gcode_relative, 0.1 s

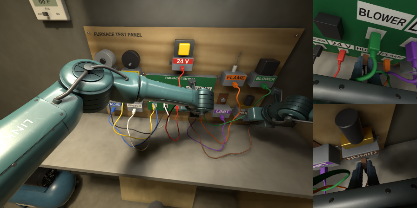R 530 -403 101, 64 -6 -77, -11 -99 -1, 12. L 578 -152 121, 71 -7 -70, -11 -99 -1, 12. Base. Head 0 35. Camera 117 0 477, 81 0 -58, 0 -100 0

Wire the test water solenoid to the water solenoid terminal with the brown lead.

T1 G91 G1 X0.0 Y0.0 Z0.0 A0.0 B0.0 C0.0 S0.0
T2 G91 G1 X0.0 Y0.0 Z0.0 A0.0 B0.0 C0.0 S0.0
